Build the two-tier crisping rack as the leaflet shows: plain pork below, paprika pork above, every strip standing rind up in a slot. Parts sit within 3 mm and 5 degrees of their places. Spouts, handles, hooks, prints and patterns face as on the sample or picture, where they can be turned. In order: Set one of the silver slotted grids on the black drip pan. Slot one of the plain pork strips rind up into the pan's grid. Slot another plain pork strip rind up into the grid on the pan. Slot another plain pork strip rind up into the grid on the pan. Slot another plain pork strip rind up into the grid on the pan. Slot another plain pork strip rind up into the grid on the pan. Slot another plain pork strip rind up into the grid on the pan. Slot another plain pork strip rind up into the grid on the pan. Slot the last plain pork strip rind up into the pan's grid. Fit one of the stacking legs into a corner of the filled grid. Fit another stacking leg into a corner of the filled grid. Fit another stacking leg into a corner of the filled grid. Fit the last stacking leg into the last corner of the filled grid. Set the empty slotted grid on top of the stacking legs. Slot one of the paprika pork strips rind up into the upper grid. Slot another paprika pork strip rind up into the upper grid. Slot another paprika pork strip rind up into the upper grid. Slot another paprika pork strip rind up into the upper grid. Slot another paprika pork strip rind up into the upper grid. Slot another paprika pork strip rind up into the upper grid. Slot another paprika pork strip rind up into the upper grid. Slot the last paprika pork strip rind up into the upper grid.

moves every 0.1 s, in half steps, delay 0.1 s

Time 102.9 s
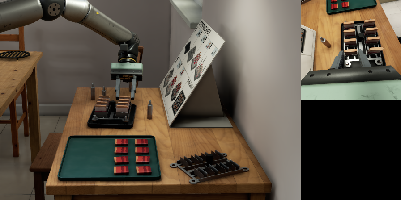C518 R480627638498571429400500503040e420547625

R499462502501502498500
R500466506510510495500
R500482513517516490497
R502488523522520488500
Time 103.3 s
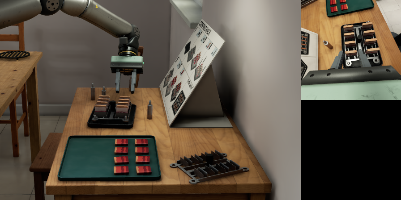C518 R480621639496574433400503508039e419543624

R501492538525522486497
R502492551525522484500
R504494559527520485497
R503496568527520485500
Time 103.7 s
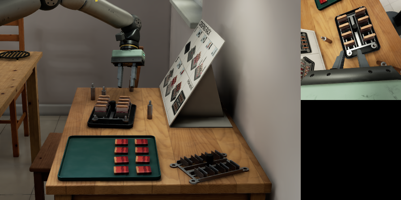C518 R480619648496586449404511526031e419538622

R504498572525520484497
R504500580526518483500
R503500582528518483500
R503500582527518485500
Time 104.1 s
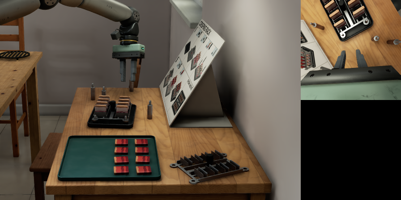C518 R481619665501595467411516542028e418538624

R505502583527518485500
R505504583527518485500
R504504578527520487500
R504506572527522487500
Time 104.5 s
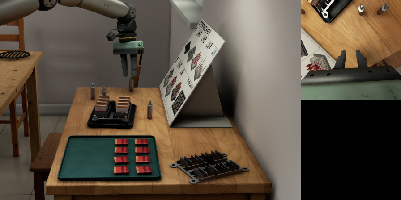C518 R482620683509599487420515558028e416540628

R503506568526522489500e497504503
R503506555526522489500
R504508545526524491500
R503506534523524492500
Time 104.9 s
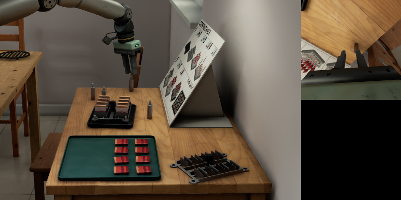C518 R483621697517598504433509573028e415540629

R502506523521520493500
R501506511514516496500
R501504502509510496500
R499502502505504497500
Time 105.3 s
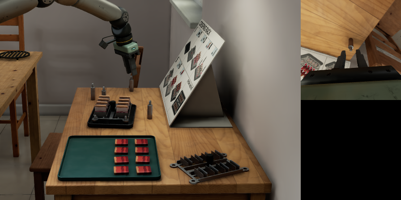C518 R484623701522596514444501583028e414537629

R500500500502502501500
hold
hold
R499520498
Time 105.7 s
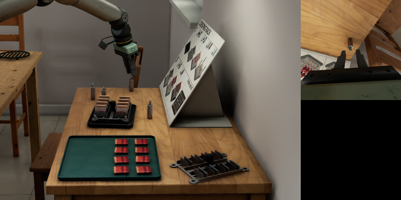C518 R484623702523596515445500584028e414536628

R501542498
R501544498
R501534498
R500524500
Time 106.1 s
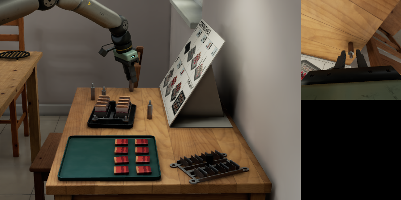C518 R484629701523596515445500584028e415539629

R500516500
R500508500
hold
hold
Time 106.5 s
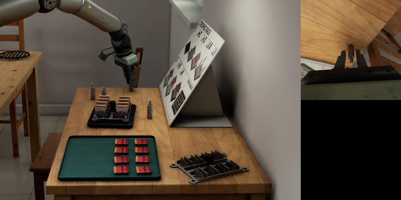C518 R484633701523596515445500584028e416541629

R500500500500500500471
hold
hold
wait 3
R499482498500504500500
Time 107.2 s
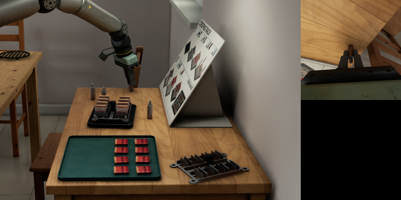C518 R484633701523596515445500584015e416542629

R499462489500510500500
R500448465500516500500
R502446436500520500500
R502450413500522500500
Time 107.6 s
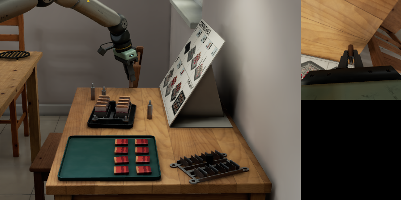C518 R483628699524596514450500586015e414535627

R502458401500522500500
R502466394498520499500
R502472392498520501500
R502480392499520502500
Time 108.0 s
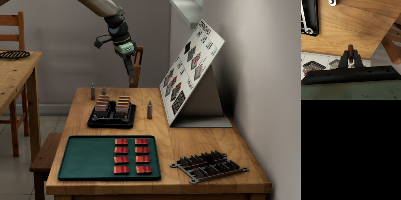C518 R484618679526596510465500594015e411517616

R502486392500522500500
R502496399500524500500e490466455
R500506413499524502500
R502514444499520502500
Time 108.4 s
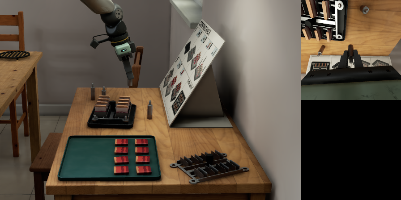C518 R484614653528596505483500599015e408507605

R501514475498514499500
R500510492498508499500
hold
hold
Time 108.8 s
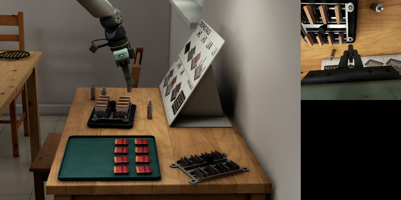C518 R484616645527596501494500600015e407506604

hold
R500518500
R498534499
R499536502
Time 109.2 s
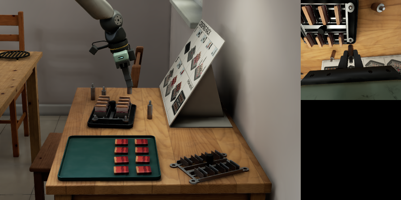C518 R484619644527596501495500600015e408507604

R499530502
R500524500
R500518500
R500514500
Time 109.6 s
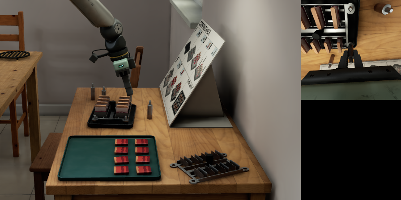C518 R484625645527596501495500600015e410510606

R500512500500500500510
R500506500500500500507
hold
hold
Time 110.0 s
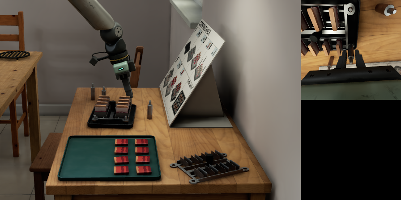C518 R484627645527596501495500600022e411512607

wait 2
R498480499
R498460499
R498448501499500504500
R494450507498502506508
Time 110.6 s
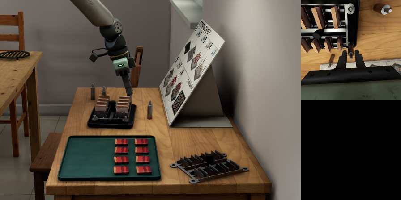C518 R484624645528596501495500600022e409509606

R476462518497504510500
R456476531497502516500
R437496546499500518500
R424514555501498519500
